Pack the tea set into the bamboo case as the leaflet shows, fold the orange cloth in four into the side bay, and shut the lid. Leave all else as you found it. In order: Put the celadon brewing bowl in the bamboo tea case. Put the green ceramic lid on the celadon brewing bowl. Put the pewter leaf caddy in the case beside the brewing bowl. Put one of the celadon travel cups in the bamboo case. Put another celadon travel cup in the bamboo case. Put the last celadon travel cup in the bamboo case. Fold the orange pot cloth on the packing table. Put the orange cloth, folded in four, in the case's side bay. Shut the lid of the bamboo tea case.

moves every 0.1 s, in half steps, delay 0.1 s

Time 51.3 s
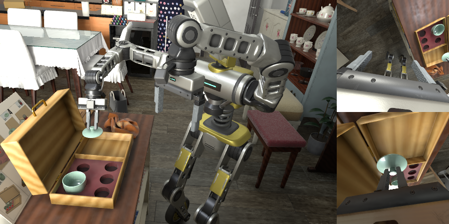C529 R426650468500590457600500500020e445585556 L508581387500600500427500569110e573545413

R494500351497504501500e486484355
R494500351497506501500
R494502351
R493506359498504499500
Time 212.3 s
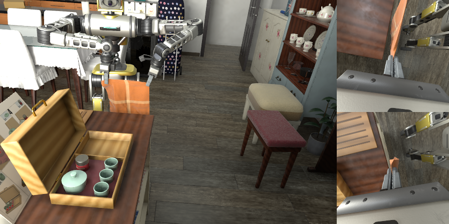C529 R422642577492599508505493600002e355575567 L479640574467594508506493600003e543564621

R497554420490502500500 L502550419490498498500
R494546414486502500500 L499544413488498500500
R493540410484500499500 L497536408486498500500
R493532408484500501500 L498530406484500499500
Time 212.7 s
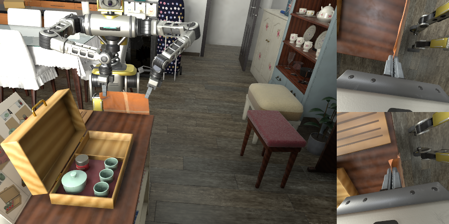C529 R422652560492600501505500600002e356580567 L479650557467594502506500600003e538568610

R493524408486500502500 L498522406484500499500
R493518410486500502500 L497514408486498500500
R493510412484500501500 L497506410486498500500
R493504412484502501500 L497500410486498500500
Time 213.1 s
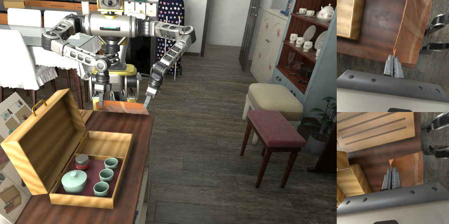C529 R421657541491599491504509599002e359582567 L478654538467594492506511599003e531572600

R493502410484502499500 L497498410486498500500
R493502410484500499500 L497500410486498500500
R494502414484500501500 L497500412486500500500
R495500422486500502500 L497498422488500500500
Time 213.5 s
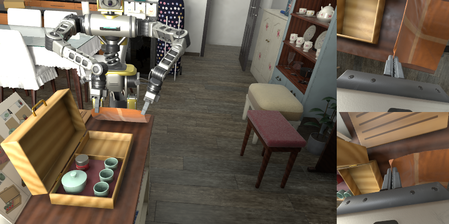C529 R420657523491598481505520598002e363583567 L477654520466593483506520598003e523576592

R496500451 L500498451492498501500
L501498480496498499500
hold
L500498498
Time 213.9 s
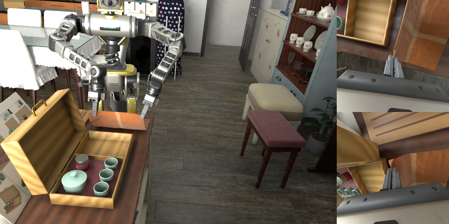C529 R420656515491597477504524597002e367584567 L477654512466592478506525597003e517579588

hold
R496502497
hold
R498502502 L502500500
R505504519496502501500 L507506515496500499500
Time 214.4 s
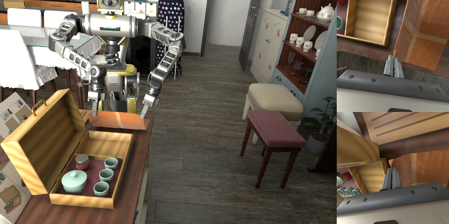C529 R419657515491597476504524597002e367584567 L477654511466592478505525597003e517579587

R511506540492502501500 L514510535494500501500
R515506555490500500500 L519514546492498501500e545482536
R517508558490500500500 L518516548490498500500e541484533
R515512555492500501500 L516518547490500500500e540494537
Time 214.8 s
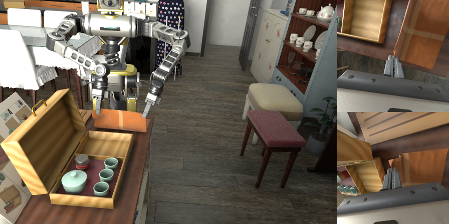C529 R423658525491595470505531595002e364583567 L480657520466590473505531595003e525576594

R513516555492500501500 L516522547490500500500
R510520550490500500500 L513526545490500500500
R507524544490500500500 L509526540492500501500
R503528539492500501500 L508528538492500501500
